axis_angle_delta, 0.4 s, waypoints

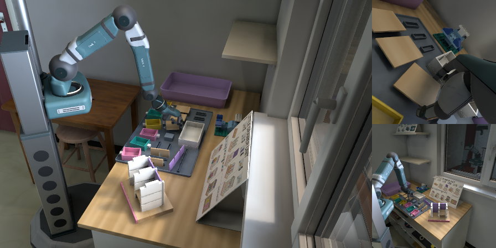R 524 -106 38, 0 1 -100, 96 -27 0, 41, tips 15 8 124, 15 85 125, 6 44 68. Base. Camera 49 -1319 948, 34 75 -56, 92 -38 5

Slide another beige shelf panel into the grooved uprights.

position: -1.5 -1.9 3.9; rotation: -0.02 0.00 -1.00 3.0; gripper: 2.6; thumb: 0.0 1.2 -0.1; index: 0.1 -1.1 -0.1; middle: 0.0 0.0 -0.4
base: 0.0 0.0 0.0
